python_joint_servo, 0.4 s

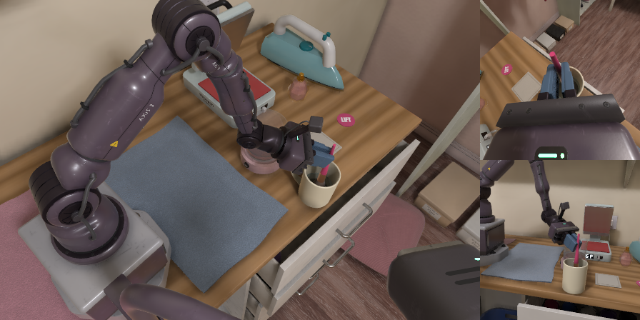R joints 13 44 -1 119 -140 52 -11, 443 -202 160, 61 -68 -41, -74 -67 -1, 9. Camera -37 -370 792, 45 38 -81, 68 -73 3
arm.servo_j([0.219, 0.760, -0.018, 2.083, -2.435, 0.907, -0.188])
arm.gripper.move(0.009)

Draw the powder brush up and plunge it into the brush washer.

arm.servo_j([0.251, 0.473, -0.035, 2.172, -2.530, 0.709, -0.278])
arm.gripper.move(0.001)
